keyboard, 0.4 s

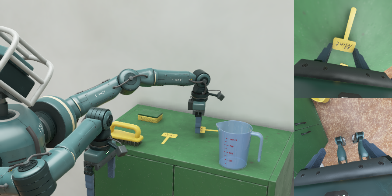R -132 751 1286, 0 100 0, -43 0 -90, 110. L 215 808 1835, 0 100 -1, -16 -1 -99, 61. Camera 1747, 0 35 94, 100 -1 0

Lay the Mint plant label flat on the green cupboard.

L> a21 f10 w47 q12 x3
